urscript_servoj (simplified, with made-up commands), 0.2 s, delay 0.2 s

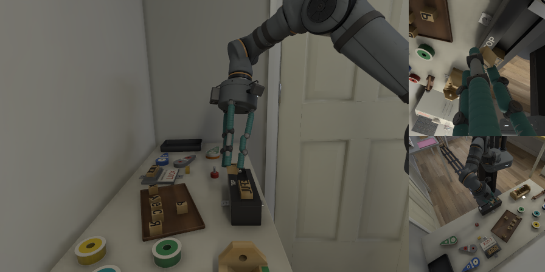R joints 40 -2 36 76 -7 102 -63, 532 -221 117, 5 48 -88, -20 -86 -48, 30. Torso joints 663. Base. Camera 459 311 320, 24 -94 -25, -97 -24 -4
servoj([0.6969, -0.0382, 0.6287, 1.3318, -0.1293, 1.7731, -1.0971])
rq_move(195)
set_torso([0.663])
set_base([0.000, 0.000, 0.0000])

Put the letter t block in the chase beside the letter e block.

servoj([0.7999, -0.1229, 0.8221, 1.0772, -0.2914, 2.1294, -1.5171])
rq_move(205)
set_base([0.000, 0.000, -0.0002])
